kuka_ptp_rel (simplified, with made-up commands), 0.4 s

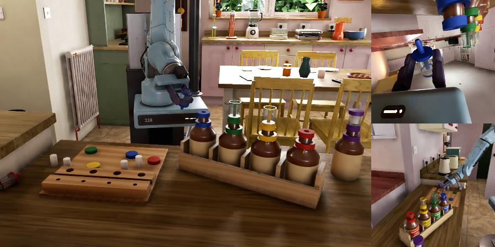R joints -7 22 -7 129 133 38 -168, 590 62 218, 78 30 -54, -37 93 -2, 32. Torso joints 467. Base. Camera 1453 -63 464, -93 13 -35, 13 99 1

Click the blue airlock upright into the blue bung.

PTP_REL {A1 -20.63, A2 2.90, A3 -19.84, A4 3.64, A5 8.49, A6 11.87, A7 -2.86}
GRIP(22.1)
SET_torso({t1 -1.0})
